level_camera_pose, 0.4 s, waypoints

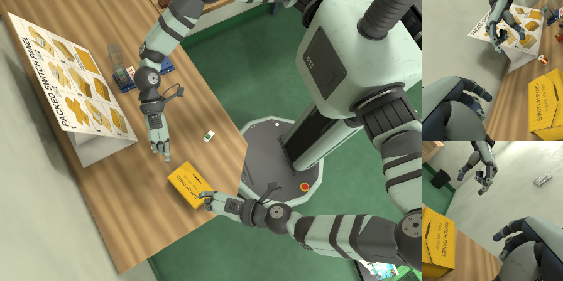R -86 803 284, 8 93 -36, 19 -37 -91, 44, tips 13 1 100, 13 79 102, 5 36 63, -9 34 55. L 50 805 137, -34 93 11, 89 36 -28, 43, tips 13 -2 100, 12 -78 101, 5 -37 63, -8 -34 56. Base. Camera 947, 5 93 36, 100 -5 0
R478701321508593464519463409044t500500500i500500500m500500500r500500500 L512701284466593511589536472043t500500500i500500500m500500500r500500500 B500500500

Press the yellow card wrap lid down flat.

R478698323509593463519462409060t499488503i500510502r500500499 L514698284466593511589535472061t500512503i501488503m500500499
